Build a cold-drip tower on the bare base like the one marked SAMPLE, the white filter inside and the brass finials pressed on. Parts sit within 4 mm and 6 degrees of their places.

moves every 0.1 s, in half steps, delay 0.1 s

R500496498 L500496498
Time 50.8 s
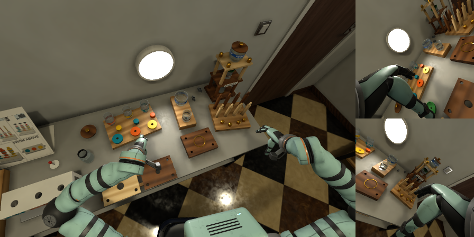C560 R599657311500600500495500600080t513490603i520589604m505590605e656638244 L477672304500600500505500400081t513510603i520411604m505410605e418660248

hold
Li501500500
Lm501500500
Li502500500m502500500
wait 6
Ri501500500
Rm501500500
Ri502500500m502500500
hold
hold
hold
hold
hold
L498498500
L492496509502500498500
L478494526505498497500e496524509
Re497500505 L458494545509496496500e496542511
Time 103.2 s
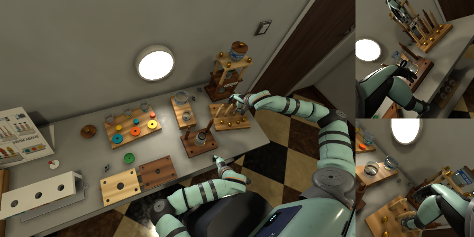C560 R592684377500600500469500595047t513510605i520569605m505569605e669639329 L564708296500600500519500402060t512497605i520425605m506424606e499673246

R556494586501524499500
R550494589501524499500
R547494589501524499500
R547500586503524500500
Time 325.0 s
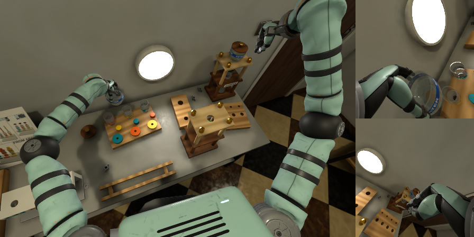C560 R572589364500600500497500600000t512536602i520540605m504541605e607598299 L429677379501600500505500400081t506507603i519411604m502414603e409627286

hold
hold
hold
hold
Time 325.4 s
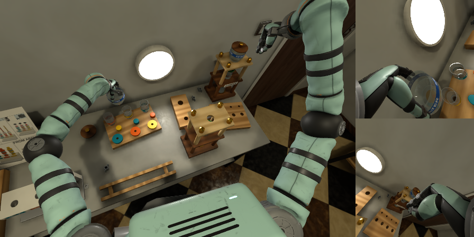C560 R575590365499600500497500600000t512536602i520540605m504541605e607598299 L432677380500600500505500400081t506507603i519411604m502414603e409627286

hold
hold
hold
hold
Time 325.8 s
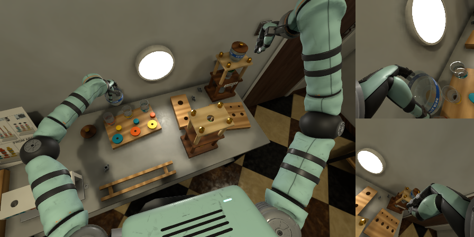C560 R574590365500600500497500600000t512536602i520540605m504541605e607598299 L431677380500600500505500400081t506507603i519411604m502414603e409627286

L501468496
L501438496
L509414496500502500500
L522400496500504500500
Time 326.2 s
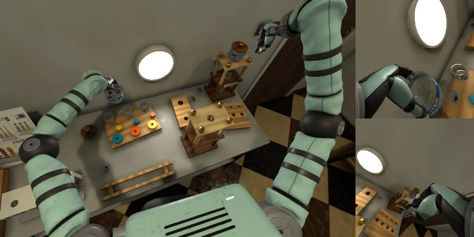C560 R574590365500600500497500600000t512536602i520540605m504541605e607598299 L432666380500600500504500400081t506507603i519411604m502414603e410622286

L544404498500506500500
L565416499500510500500
L583434500500514500500
L596452499500514500500
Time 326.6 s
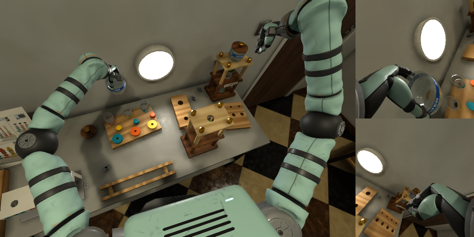C560 R574590365500600500497500600000t512536602i520540605m504541605e607598299 L443650380501600500499500400081t506507603i519411604m502414603e416615289

L602466499500514500500
L604474499500516500500e558486524
L602476497502518501500e561486527
L603476495502518501500e562492523
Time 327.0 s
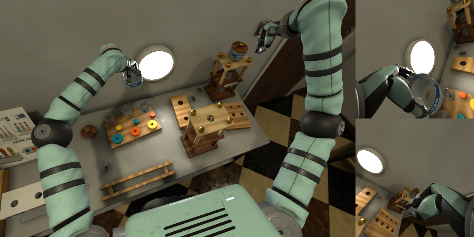C560 R574590365500600500497500600000t512536602i520540605m504541605e607598299 L465643381500600500487500401081t506507603i519411604m502414603e428611294

L604476491501516498500e563494519
L602476484501516498500e562490517
L599476477500518500500e558488510
L597476471500518500500
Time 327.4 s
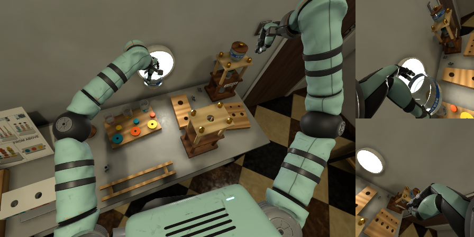C560 R574590365500600500497500600000t512536602i520540605m504541605e607598299 L491638378500600500472500404081t506507603i519411604m502414603e440608298

L595478462500518500500
L593476455500516500500
L589476448501516498500
L586476443501518498500
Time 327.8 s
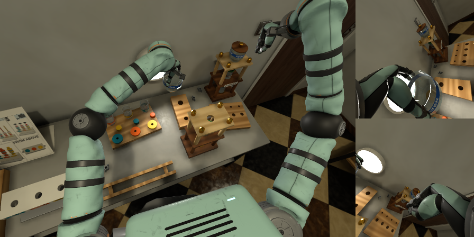C560 R575590365499600500497500600000t512536602i520540605m504541605e607598299 L513634369500600500460500408081t506507603i519411604m502414603e450605298

L583476438500518500500
L580476435500516500500
L579478432501516498500
L579478432501516498500
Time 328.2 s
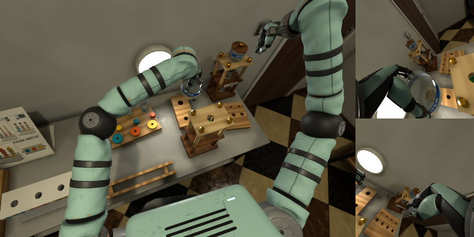C560 R574590365499600500497500600000t512536602i520540605m504541605e607598299 L529630358499600500450500413081t506507603i519411604m502414603e457602297

L579476432500516500500
L576482434498516499500
L562502447500514500500e538492492
L544524460501510498500e523508500
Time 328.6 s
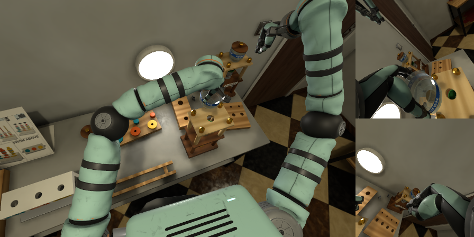C560 R575590365499600500497500600000t512536602i520540605m504541605e607598299 L547627344499600500440499420081t506507603i519411604m502414603e467598295

L520526479e507516504
L505520491
L497512497
L497506497
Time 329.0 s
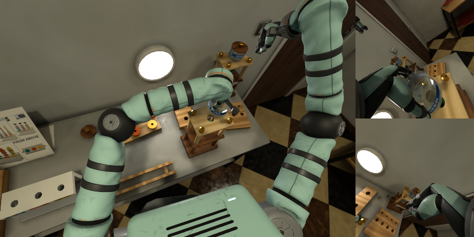C560 R574590365500600500497500600000t512536602i520540605m504541605e606598300 L551633340500600500437500422081t506507603i519411604m502414603e467601296

hold
hold
hold
hold
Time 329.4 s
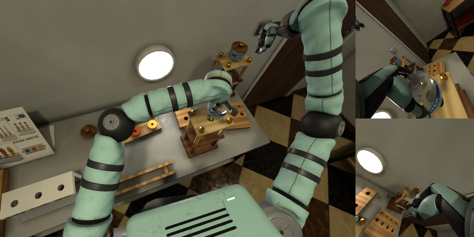C560 R575590365499600500497500600000t512536602i520540605m504541605e607598299 L551634340500600500437500422081t506507603i519411604m502414603e467601296

hold
hold
L495496496
L493496496
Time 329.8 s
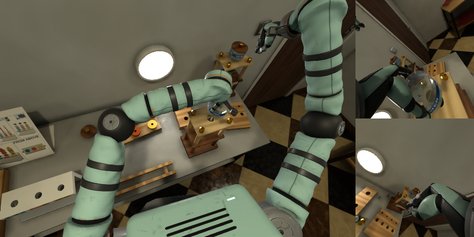C560 R574590365499600500497500600000t512536602i520540605m504541605e607598299 L551634340500600500437500422081t506507603i519411604m502414603e467601296

L493496496
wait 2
Rt499500499
L499498498
L499508496
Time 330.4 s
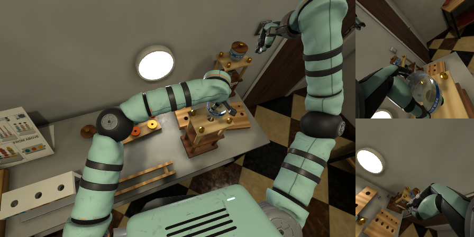C560 R574590365499600500497500600000t512535602i520540605m504541605e607598299 L550634340500600500437500422081t506507603i519411604m502414603e466601296

L497518495
L497518497
Rt499501500 L497512497
L497514497
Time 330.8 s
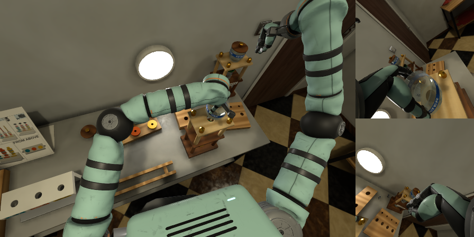C560 R574590365499600500497500600000t512535602i520540605m504541605e607598299 L550639340500600500437500422081t506507603i519411604m502414603e466603297

L497520497
L497526497
L496526499
L496520499
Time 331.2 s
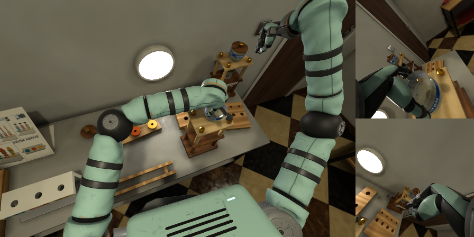C560 R574590365499600500497500600000t512535602i520540605m504541605e607598299 L550644340500600500437500422081t506507603i519411604m502414603e465606298

L497516497500502500500
L497508497
L497502497
hold
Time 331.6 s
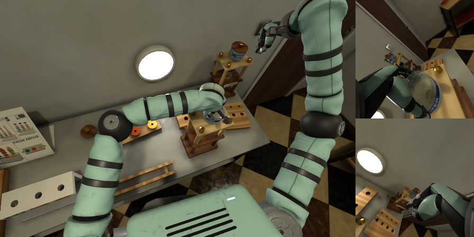C560 R574590365499600500497500600000t512535602i520540605m504541605e607598299 L550647341500600500437500423081t506507603i519411604m502414603e464608299

L499498498
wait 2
Lt500491501i500507502m500508500
Lt500497501i500502501m500503501
Lt500501500i500499500m500499500
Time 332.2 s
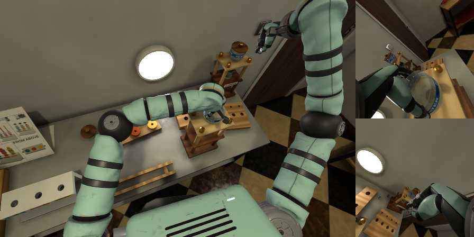C560 R574590365499600500497500600000t512535602i520540605m504541605e607598299 L550648341500600500437500423081t506508603i519409603m503413604e465608299

Lt500502500i500499500m500499500
Lt500501500i500500499m500499500
Lt501500500i500499499m500498500
Lt502503499i500495496m500494499
Lt506510495i499487491m500489496
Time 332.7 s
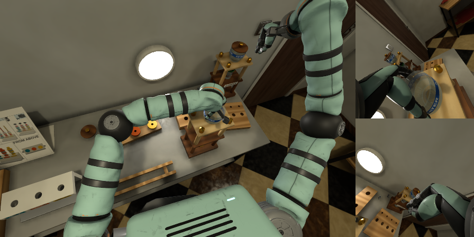C560 R574590365499600500497500600000t512535602i520540605m504541605e607598299 L550648341500600500437500423081t506512602i519405601m502409603e465608299

Lt505511494i499489493m501490496
L497498497t503506496i499494496m501494497
Lt501501499i499500500
Lt503499501i499503502
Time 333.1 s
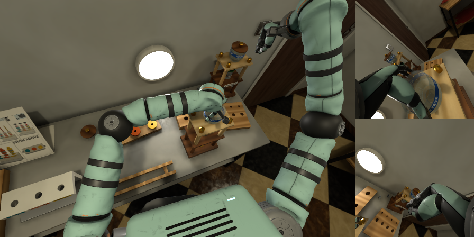C560 R574590365499600500497500600000t512535602i520540605m504541605e607598299 L550648341500600500437500423081t510520598i518397595m503401600e464608299

Lt502499500i499504503
Li500504503
hold
hold
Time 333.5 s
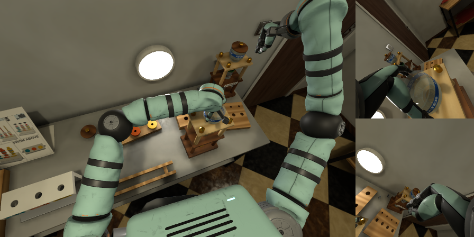C560 R574590365499600500497500600000t512535602i520540605m504541605e607598299 L550648341500600500437500423081t512519598i518401599m503401600e464608299

L499468498t501500500
L495442496500498500500
L474438497500494500500
L446452502500490500500
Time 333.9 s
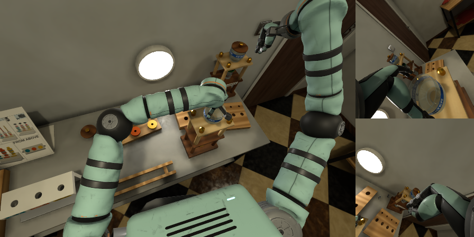C560 R575590365499600500497500600000t512535602i520540605m504541605e607598299 L546638341500600500439500421081t513519598i518402599m503401600e463603297

L420488505500484500500
L403524507500480500500
L398542507500480500500
L399544506500480500500
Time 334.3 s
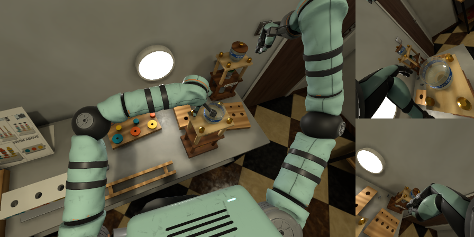C560 R574590365500600500497500600000t512535602i520540605m504541605e607598300 L529642343501600500450501414081t513519598i518402599m503401600e446603297

L401542506499480502500
L401540506499480502500
L401542506498480501500
L399542506498478501500
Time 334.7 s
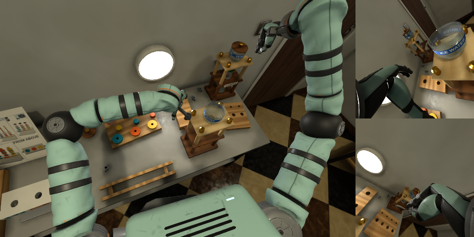C560 R575590365499600500497500600000t512535602i520540605m504541605e607598299 L504653345500600500466500406081t513519598i518402599m503401600e429607294

L399542506500478500500
L401540506500480500500
L400542508499480502500e444518470
L400542508499480502500e445516466
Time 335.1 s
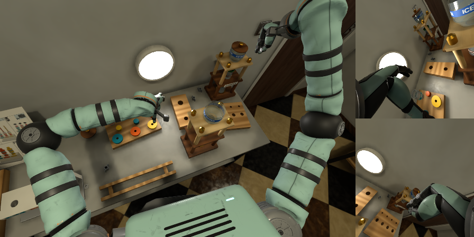C560 R574590365500600500497500600000t512535602i520540605m504541605e607598299 L482663347500600500481500402081t513519598i518402599m503401600e414611287

L401540506500480500500
L401542506500480500500
L401542506499480502500
L403542507499478502500
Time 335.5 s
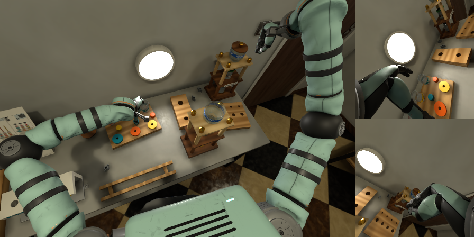C560 R574590365500600500497500600000t512535602i520540605m504541605e607598299 L462672349500600500494500400081t513519598i518402599m503401600e403616279

L403542507500478500500
L403542507500480500500
L400542508501480502500
L400542508501480502500
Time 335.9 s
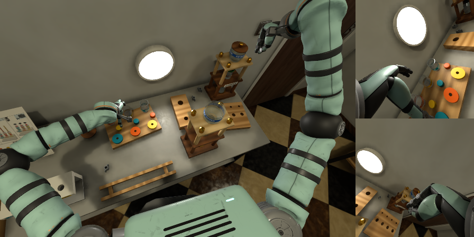C560 R574590365500600500497500600000t512535602i520540605m504541605e607598299 L437683351500600500512500401081t513519598i518402599m503401600e396621271

L403540507500480500500
L403540507500478500500
L403542507500478500500e491512487
L403542507502480501500e494512492
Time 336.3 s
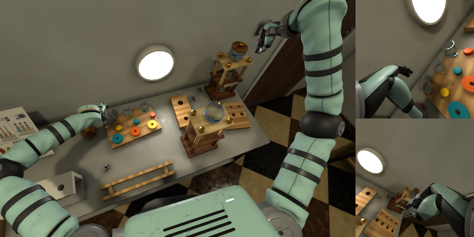C560 R574590365500600500497500600000t512535602i520540605m504541605e607598299 L418692353501600499526499404081t513519598i518402599m503401600e392624267

L403540507501480502500e495522495
L403542507499480502500
L405542507502480501500
L409550506502480501500
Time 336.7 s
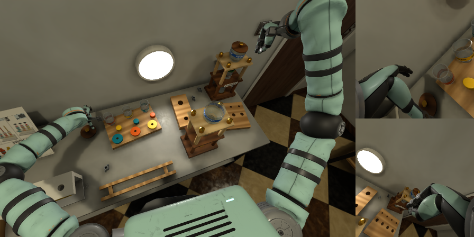C560 R574590365500600500497500600000t512535602i520540605m504541605e607598299 L394703355500600500542500409081t513519598i518402599m503401600e391630265

L419562507501482502500
L436576505499486502500
L460578502500492500500
L481572501502496501500
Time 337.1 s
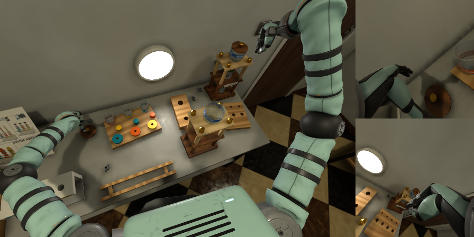C560 R574590365500600500497500600000t512535602i520540605m504541605e607598299 L381720356500600499550499414081t513519598i518402599m503401600e394640269

L494552500
L502530499
L503514497
L504504499
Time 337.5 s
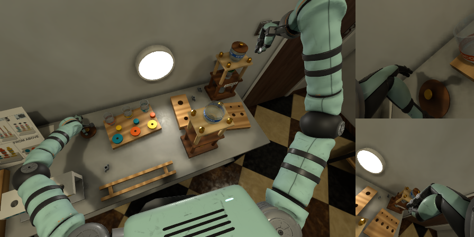C560 R574590365500600500497500600000t512535602i520540605m504541605e607598299 L380727356500600500551500414081t513519598i518402599m503401600e397647271

L502500499
hold
L502496499
hold
hold
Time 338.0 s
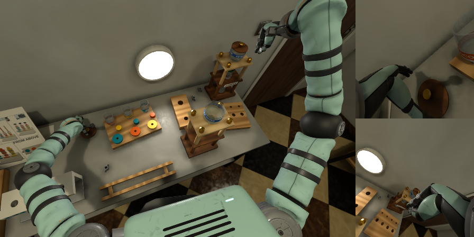C560 R574590365500600500497500600000t512535602i520540605m504541605e607598299 L381727356500600500551500414081t513519598i518402599m503401600e397647271

hold
L503496497
L505494497
L505494497
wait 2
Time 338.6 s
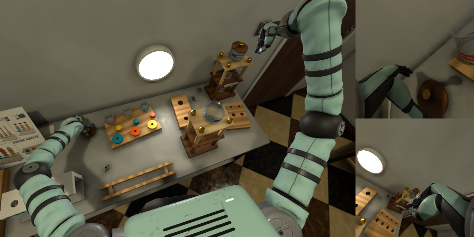C560 R574590365500600500497500600000t512535602i520540605m504541605e607598299 L381727356500600500551500414081t513519598i518402599m503401600e397647271

hold
Lt499500501i500501501m500500501
Lt500498502i501503502m501502502
Lt502495504i502506504m501505504
Lt500492504i502508504m502508504
Lm501508504
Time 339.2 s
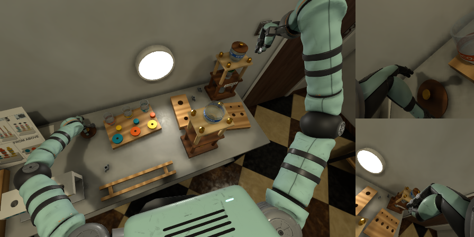C560 R574590365500600500497500600000t512535602i520540605m504541605e607598299 L381727356500600500551500414081t514516601i520407602m504405603e397647271

Lt499495502i500504502
hold
hold
L502518494t500498501i500504501m500501500e510510509
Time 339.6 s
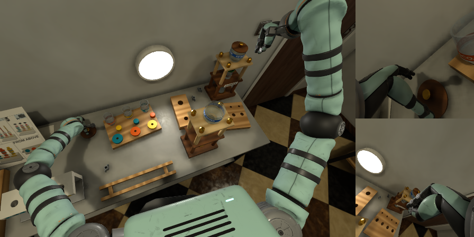C560 R574590365500600500497500600000t512535602i520540605m504541605e607598299 L381727356500600500551500414081t513511603i520410604m505411605e397647271

L503538490t500495501i500505501m500505500
L502538494i500505501
L501530496t500494501i500506500m500505500
L501516496i500506500m500505500
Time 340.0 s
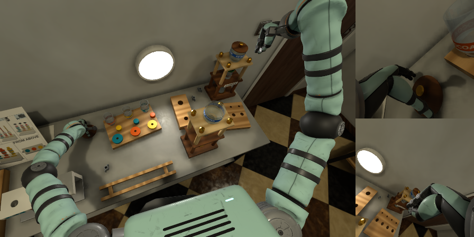C560 R574590365500600500497500600000t512535602i520540605m504541605e607598299 L381736355500600500551500414076t513506604i520418605m505416605e400652273

L501502496m500505500
Lt500498500i500505500m500505500
Rt499500500 Lt500498500i500505500m500505500
Lt500496500i500507500m500507500
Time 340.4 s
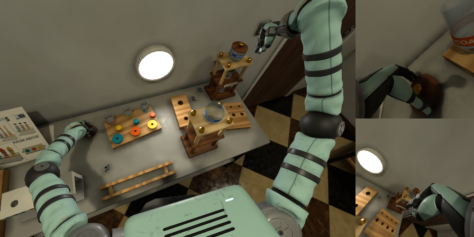C560 R574590364500600500497500600000t512535602i520540605m504541605e607598299 L381736355500600500551500414067t513502605i519424605m505421605e400652273

Lt500492499i500511500m500511500
Lt500490499i501512500m501512500
Lt500490500i500512500m501512500
Lt500489500i500512500m500512500
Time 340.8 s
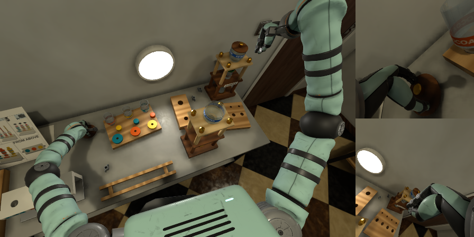C560 R574590365500600500497500600000t512535602i520540605m504541605e607598299 L381736355500600500551500414042t513492605i520438605m506435605e400652273

Lt500489500i500512500m500512500
Lt500490500i500505500m500512500
Lt500489500i500505500m500506500
Lt500489500i500503500m500504500
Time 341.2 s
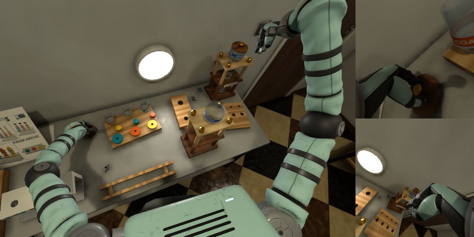C560 R574590365500600500497500600000t512535602i520540605m504541605e607598299 L381736355500600500551500414020t513480605i520446605m506447606e400652273

Lt500498499i500504499m500502499
Lt500495498i499506499m500506498
Lt501491497i499508498m499508497
Lt501489497
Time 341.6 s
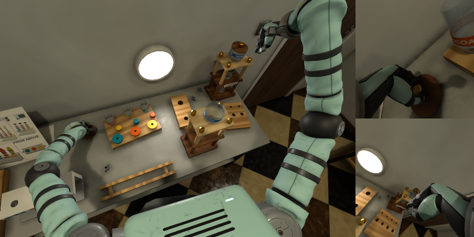C560 R574590365500600500497500600000t512535602i520540605m504541605e607598299 L381737355500600500551500414016t513478604i520450605m505450605e400652273

Lt501488497i499507498
hold
hold
L503470497
L503440497
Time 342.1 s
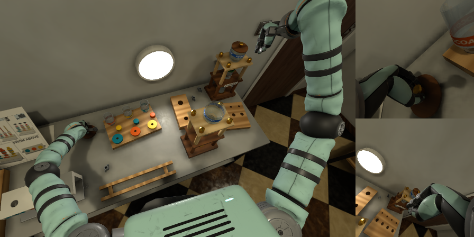C560 R574590365500600500497500600000t512535602i520540605m504541605e607598299 L381734355500600500551500414015t513478604i520450605m505450605e399651272

L501414498
L503398497
L505390497e477434485
L507390498e483438487
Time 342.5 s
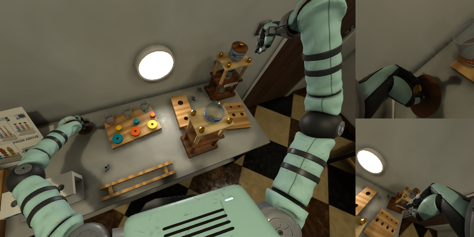C560 R574590364500600500497500600000t512535602i520540605m504541605e607598299 L381714355500600500551501414015t513478604i520450605m505450605e393637268

L519394497500502500500e486440482
L535398495500506500500
L552406493498510499500
L568416494498514499500
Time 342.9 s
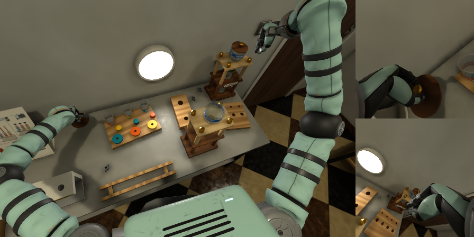C560 R574590365500600500497500600000t512535602i520540605m504541605e607598299 L388693355499600500547501412015t513478604i520450605m505450605e390625263

L583432492498518499500
L591444492500520500500
L598452491501520498500
L600456492499520498500
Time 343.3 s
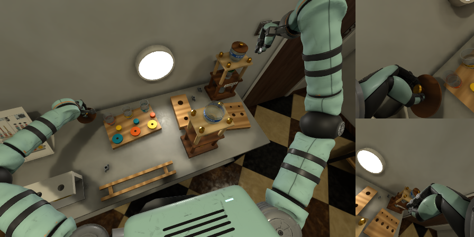C560 R574590365500600500497500600000t512535602i520540605m504541605e607598299 L405681353499600501536501407015t513478604i520450605m505450605e390620262

L600458492498520499500
Rt499501500 L600458492500520500500
L600460490501520498500e520480526
L598460490499520498500
